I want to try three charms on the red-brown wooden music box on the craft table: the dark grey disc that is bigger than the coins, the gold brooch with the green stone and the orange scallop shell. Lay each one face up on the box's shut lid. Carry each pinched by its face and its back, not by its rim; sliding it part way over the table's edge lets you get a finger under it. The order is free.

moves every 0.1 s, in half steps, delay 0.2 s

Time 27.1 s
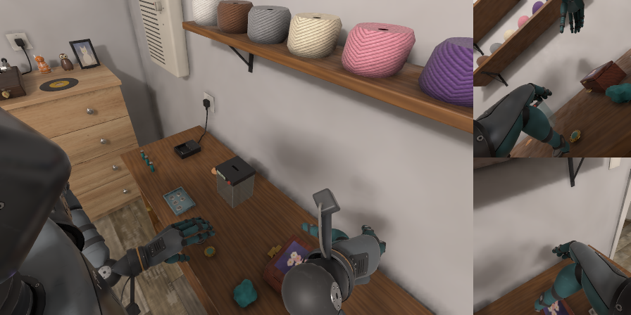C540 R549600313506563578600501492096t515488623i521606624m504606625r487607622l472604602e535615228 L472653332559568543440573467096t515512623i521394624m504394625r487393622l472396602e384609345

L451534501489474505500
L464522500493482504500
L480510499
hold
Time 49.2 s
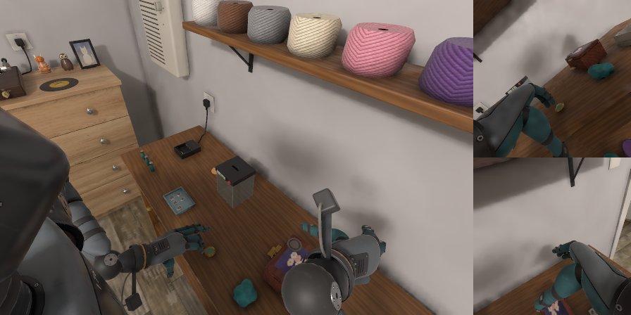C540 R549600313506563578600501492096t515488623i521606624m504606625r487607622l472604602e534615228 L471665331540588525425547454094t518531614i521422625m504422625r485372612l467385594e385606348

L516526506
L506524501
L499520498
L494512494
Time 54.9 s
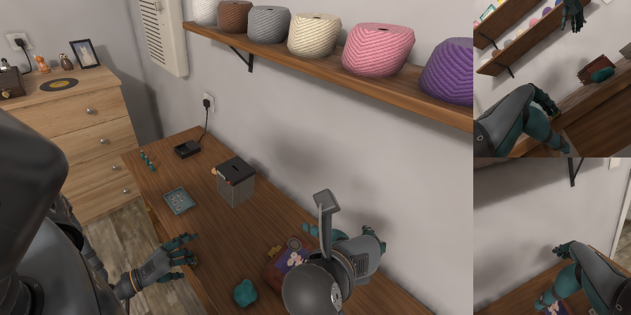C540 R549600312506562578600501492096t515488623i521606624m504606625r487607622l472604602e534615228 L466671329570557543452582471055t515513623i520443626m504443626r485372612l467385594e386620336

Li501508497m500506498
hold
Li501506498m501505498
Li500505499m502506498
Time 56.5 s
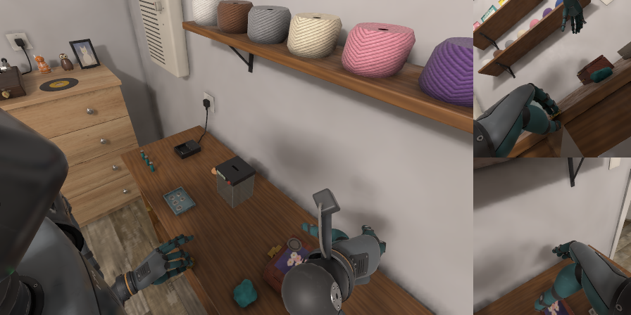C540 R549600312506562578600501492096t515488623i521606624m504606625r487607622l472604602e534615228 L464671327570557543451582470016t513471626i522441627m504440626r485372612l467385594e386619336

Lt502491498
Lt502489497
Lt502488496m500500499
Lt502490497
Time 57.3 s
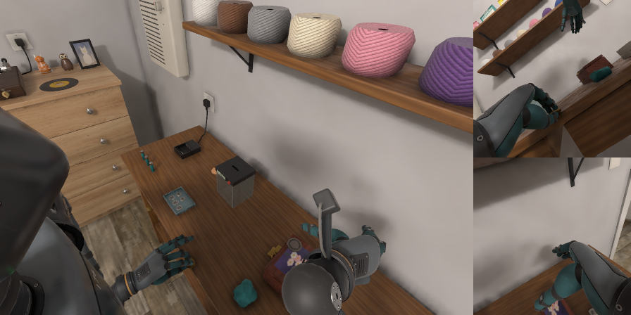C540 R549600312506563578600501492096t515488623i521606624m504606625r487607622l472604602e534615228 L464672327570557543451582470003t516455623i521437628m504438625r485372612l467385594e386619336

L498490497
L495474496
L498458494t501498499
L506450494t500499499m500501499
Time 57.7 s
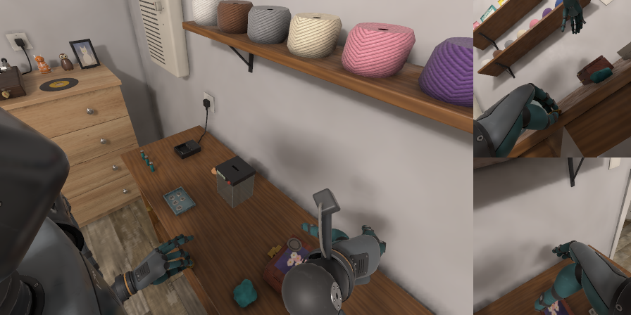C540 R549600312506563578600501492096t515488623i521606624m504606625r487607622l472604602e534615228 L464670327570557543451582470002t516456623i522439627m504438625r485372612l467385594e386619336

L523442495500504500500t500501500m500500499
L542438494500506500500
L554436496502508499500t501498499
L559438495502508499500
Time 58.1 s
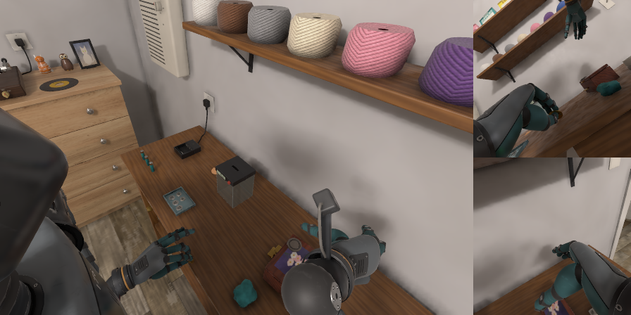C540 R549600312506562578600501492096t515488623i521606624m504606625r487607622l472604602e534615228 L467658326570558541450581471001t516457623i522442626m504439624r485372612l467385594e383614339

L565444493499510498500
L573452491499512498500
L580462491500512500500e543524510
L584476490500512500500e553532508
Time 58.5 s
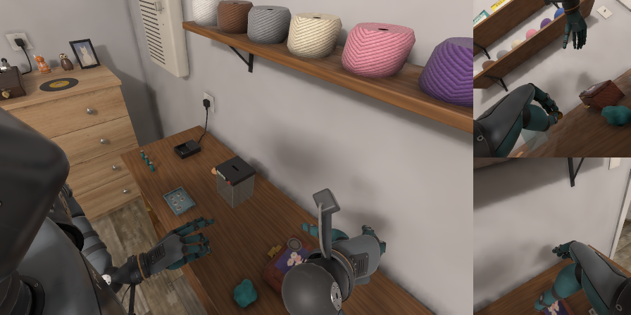C540 R549600312506563578600501492096t515488623i521606624m504606625r487607622l472604602e534615228 L481646325573558536448582474001t516457623i522442626m504439623r485372612l467385594e386613342

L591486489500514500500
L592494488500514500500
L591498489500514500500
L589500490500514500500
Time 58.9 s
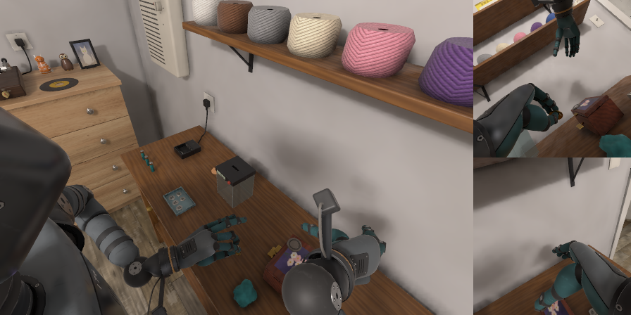C540 R549600312506563578600501492096t515488623i521606624m504606625r487607622l472604602e534615228 L501641323576558529445581480001t516457623i522442626m504439623r485372612l467385594e396619344

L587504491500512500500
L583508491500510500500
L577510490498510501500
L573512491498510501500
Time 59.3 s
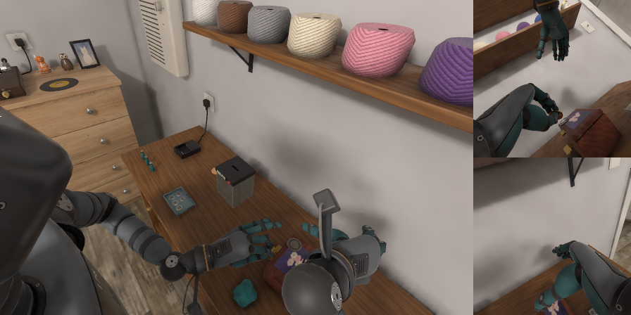C540 R549600312506563578600501492096t515488623i521606624m504606625r487607622l472604602e534615228 L521641320578558521444581486001t516457623i522442626m504439623r485372612l467385594e411626343

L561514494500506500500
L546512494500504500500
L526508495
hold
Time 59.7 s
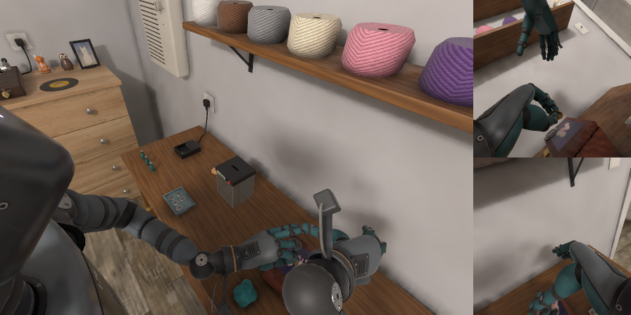C540 R550600312506563578600501492096t515488623i521606624m504606625r487607622l472604602e534615228 L537643318579559516442581489001t516457623i522442626m504439623r485372612l467385594e425628341

hold
L498500501
hold
L500504500
L504516499
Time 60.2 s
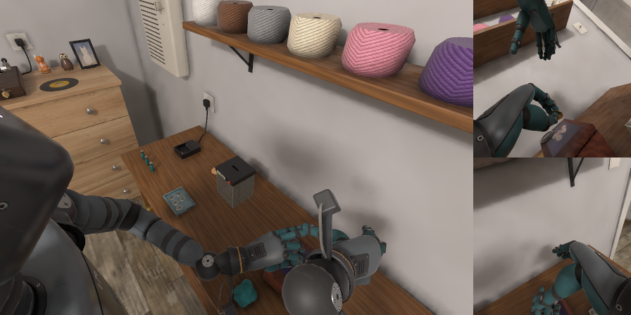C540 R549600312506562578600501492096t515488623i521606624m504606625r487607622l472604602e535615228 L539644318579559516442581489001t516457623i522442626m504439623r485372612l467385594e428629340

L507524500
L506526501
L504522499
L502516499
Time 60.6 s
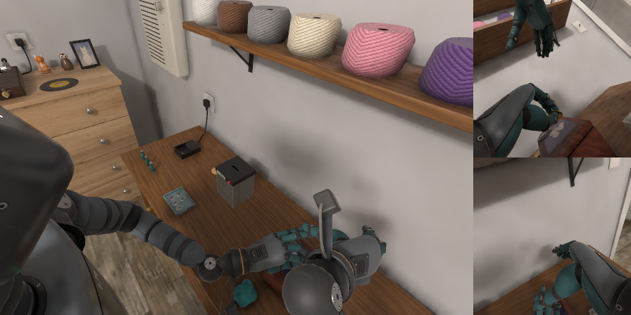C540 R550600312506562578600501492096t515488623i521606624m504606625r487607622l472604602e534615228 L540647318579559516442581489001t516457623i522442626m504439623r485372612l467385594e429630339

L498512501
hold
hold
hold
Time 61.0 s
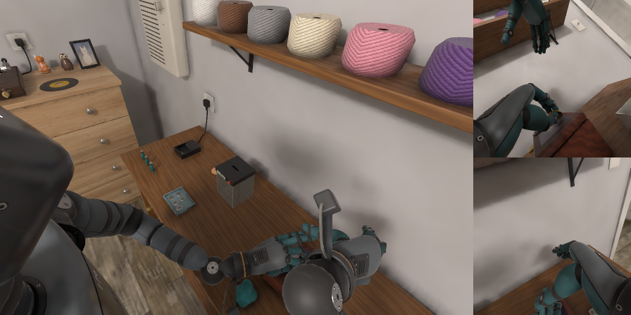C540 R549600312506562578600501492096t515488623i521606624m504606625r487607622l472604602e535615228 L541651318579559516442581489001t516457623i522442626m504439623r485372612l467385594e429631337

Lt502493498
Lt500501500i500496500m500494501
Lt500503501i499496500
Lt499506502i498496500m500494501
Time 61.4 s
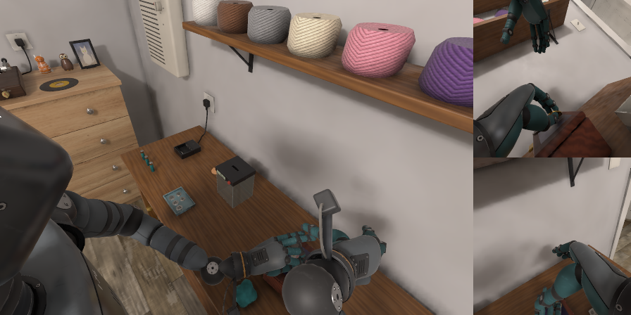C540 R549600312506562578600501492096t515488623i521606624m504606625r487607622l472604602e534615228 L541651318579559516442581489001t516456623i522442626m504439623r485372612l467385594e429631337

Lt500504501i499496500m500494501
Lt500501500i501496500m500494500
Lt500499499i501495500m500494500
Lt500498500i501494501m500494501
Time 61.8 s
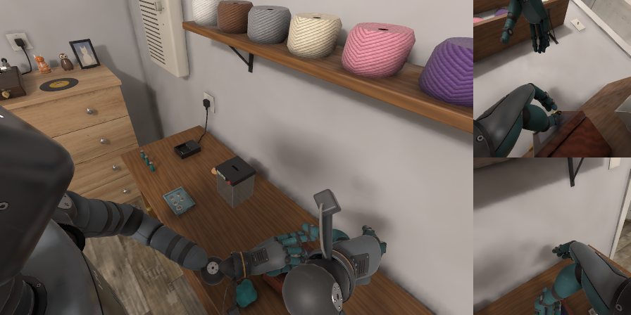C540 R550600312506562578600501492096t515488623i521606624m504606625r487607622l472604602e534615228 L541651318579559516442581489011t515460624i520437626m504431625r485372612l467385594e429631337

Li501493501m500495501
Li501493501m500497500
hold
Li500498500
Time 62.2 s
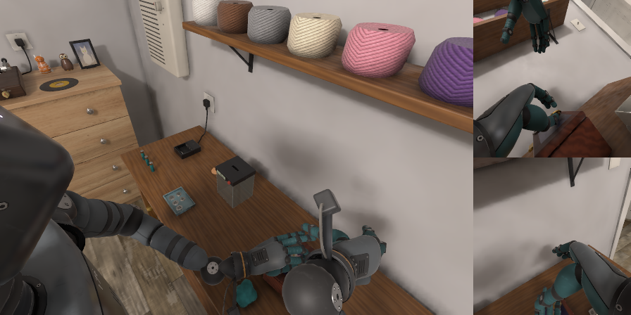C540 R549600312506562578600501492096t515488623i521606624m504606625r487607622l472604602e534615228 L541651318579559516442581489017t516459624i522429627m504423626r485372612l467385594e429631337

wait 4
L497500499
hold
hold
L482498498
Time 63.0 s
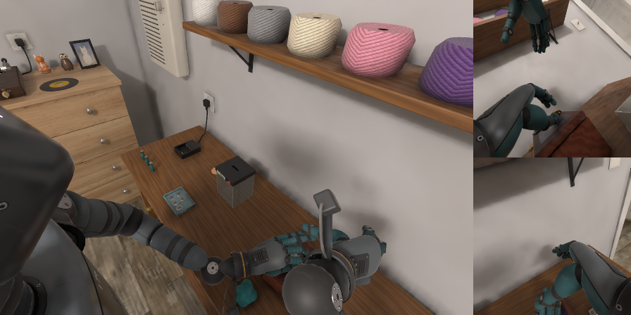C540 R550600312506562578600501492096t515488623i521606624m504606625r487607622l472604602e535615228 L541651318579559516442581489020t515458624i522425627m504422625r485372612l467385594e429631337

L467498493
L458498491
L458496491i500498499
L454482492t500499499i499496499e469488515
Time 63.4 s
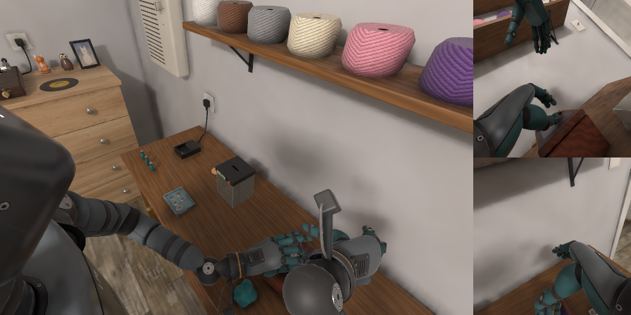C540 R550600312506562578600501492096t515488623i521606624m504606625r487607622l472604602e534615228 L538651318579559516442581489020t515458624i522425627m504422625r485372612l467385594e426631338

L448466493
L439460506499500503500t500498499i499498499
L434460524498500508500
L435468550497500514500t501498499i500501499
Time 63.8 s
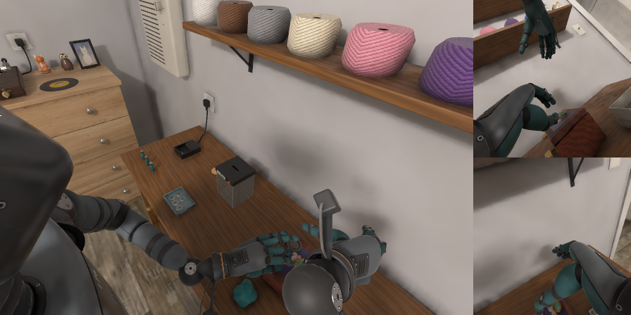C540 R550600312506562578600501492096t515488623i521606624m504606625r487607622l472604602e534615228 L527647316579559516442581489020t516457623i521422627m504422625r485372612l467385594e418628341

L438478567497498517500
L440482573497498517500
L440484573497498517500
L439484571497498517500
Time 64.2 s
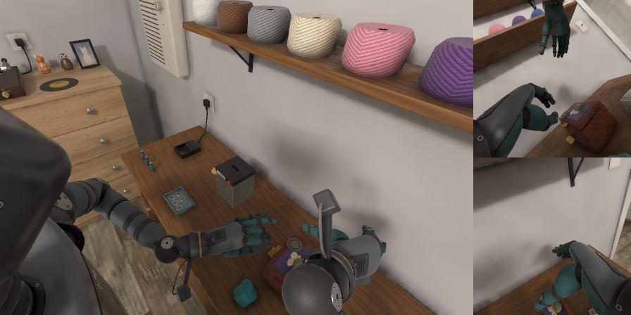C540 R549600312506562578600501492096t515488623i521606624m504606625r487607622l472604602e534615228 L513641326573567515435575487018t516455622i521422625m504422625r485372612l467385594e405616350

L439484571497498517500
L440484573497498517500
L440484573497498517500
L441486574498498518500
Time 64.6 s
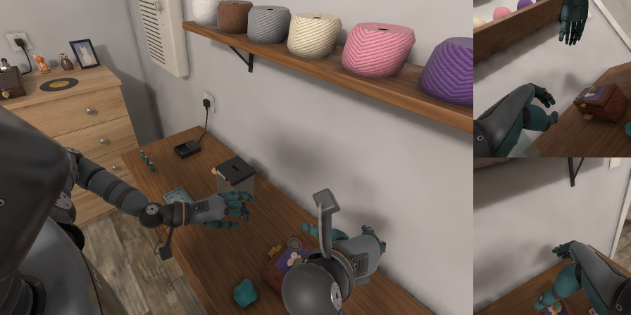C540 R549600313506562578600501492096t515488623i521606624m504606625r487607622l472604602e534615228 L499637342564576513426565484018t516455622i521423625m504422625r485372612l467385594e391596356

L444490575498496518500
L447490575497494517500
L448492577495494515500
L450496578495492515500
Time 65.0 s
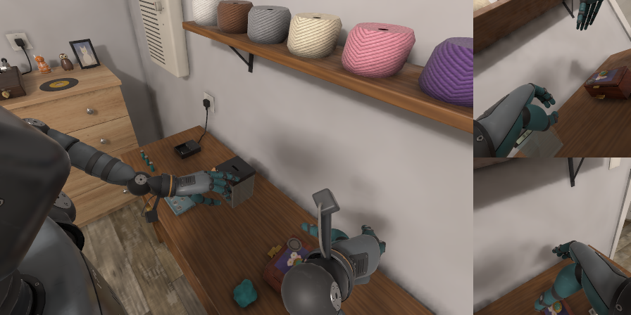C540 R549600313506563578600501492096t515488623i521606624m504606625r487607622l472604602e534615228 L486635359553584512418554481018t516455622i521423625m504422625r485372612l467385594e382576354

L451498579495490515500
L454500580495490515500
L458502582495490515500
L460504581495488515500e510502508
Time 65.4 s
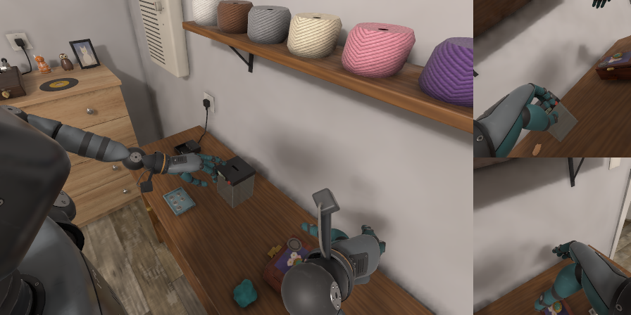C540 R549600313506563578600501492096t515488623i521606624m504606625r487607622l472604602e534615228 L475634377542590512414543474018t516455622i521423625m504422625r485372612l467385594e379568351

L464506581495488515500e516504513
L473512580494486516500
L484518582494484516500
L498528580493480519500
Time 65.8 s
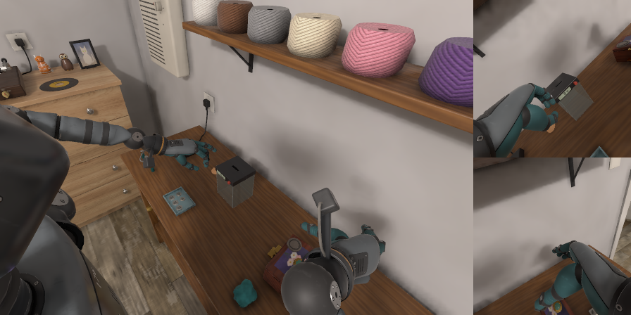C540 R549600313506563578600501492096t515488623i521606624m504606625r487607622l472604602e534615228 L467635396530595511412532465018t516455622i521423625m504422625r485372612l467385594e380568352

L512534573491478520500
L528538565490476518500
L542542556492478517500
L551542548492480517500
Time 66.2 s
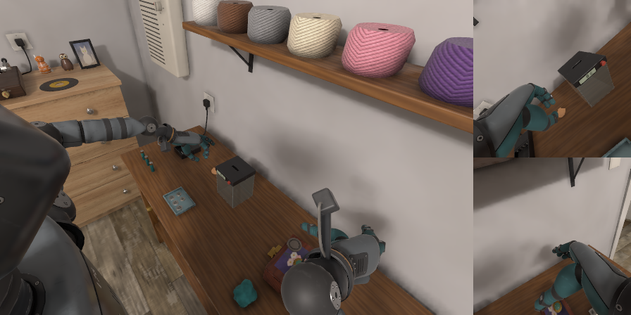C540 R549600313506563578600501492096t515488623i521606624m504606625r487607622l472604602e534615228 L465641414515599507414516451018t516455622i521423625m504422625r485372612l467385594e388583357

L553540542491482515500
L546530530494486513500
L534520519498490508500
L518508510501494504500
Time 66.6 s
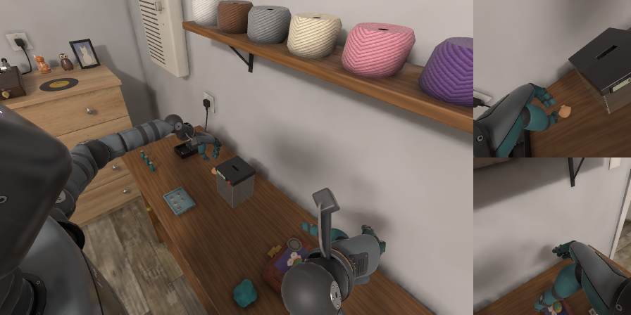C540 R549600313506563578600501492096t515488623i521606624m504606625r487607622l472604602e534615228 L474651426502600499423501436018t516455622i521423625m504422625r485372612l467385594e410597362

hold
hold
hold
hold
